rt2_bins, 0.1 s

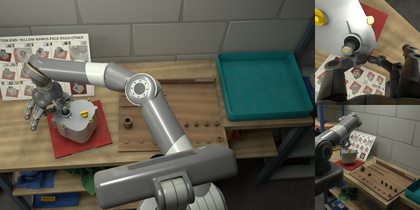R 624 435 159, 1 0 -100, -37 93 0, 0, tips 0 -13 155, 30 103 172, 0 10 158, -30 103 172. Base. Camera -229 240 1441, 52 -15 -84, -21 -98 4

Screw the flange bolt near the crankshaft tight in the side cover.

0 128 127 128 128 129 127 255 128 126 128 128 129 128 128 129 129 128 129 127 128 128 128
